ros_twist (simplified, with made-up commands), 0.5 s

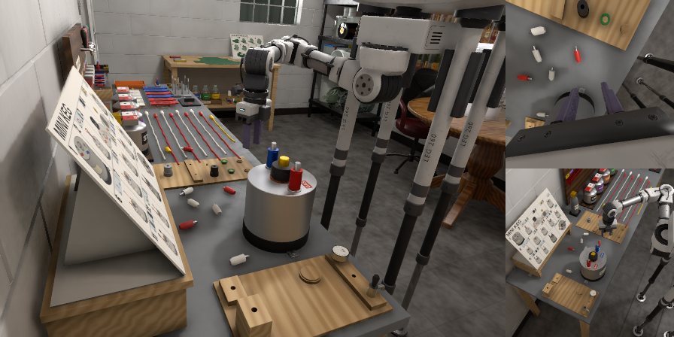R 552 -162 177, 1 1 -100, -95 -31 -1, 42. Base. Camera 1104 533 518, -57 -70 -43, -80 60 7

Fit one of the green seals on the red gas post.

twist: {linear: {x: -0.040, y: -0.167, z: -0.152}, angular: {x: 0.00, y: 0.00, z: 0.13}}
gripper: {position: 0.042}
cmd_vel: {linear: {x: 0.000, y: 0.000}, angular: {z: 0.000}}
